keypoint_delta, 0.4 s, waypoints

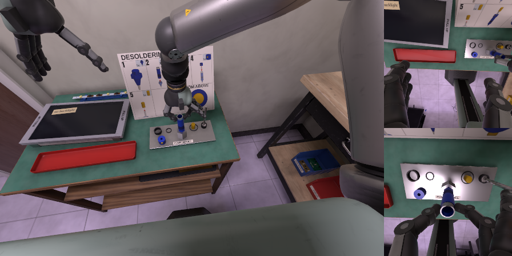R -46 438 369, 0 100 0, 96 0 27, 20, tips 0 -20 144, 23 92 138, 0 18 146, -23 92 138. L -305 209 338, 0 100 0, 99 0 12, 126, tips 0 76 145, 23 -74 147, 0 -74 147, -23 -74 147. Camera 580, 0 81 59, 100 0 0

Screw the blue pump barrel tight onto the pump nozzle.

R499501501517499526480500473t500514494i500488507m500479492r500488507 L500500500499500499499500499
